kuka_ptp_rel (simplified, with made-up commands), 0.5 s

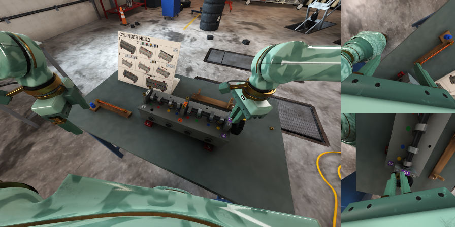R joints 117 45 -112 121 127 -92 -5, 399 -184 189, 0 -1 -100, 97 25 0, 12. L joints 119 86 -103 140 137 -117 23, 301 338 216, 0 0 -100, 94 34 0, 92. Torso joints 354. Base. Camera 134 12 531, 59 9 -80, 15 -99 0

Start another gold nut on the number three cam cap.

R: PTP_REL {A1 -1.00, A2 -0.57, A3 -0.08, A4 -0.10, A5 -1.20, A6 0.64, A7 0.38}
R: GRIP(0.2)
L: PTP_REL {A1 -0.01, A2 0.10, A3 -0.01, A4 -0.13, A5 -0.02, A6 -0.01, A7 -0.21}
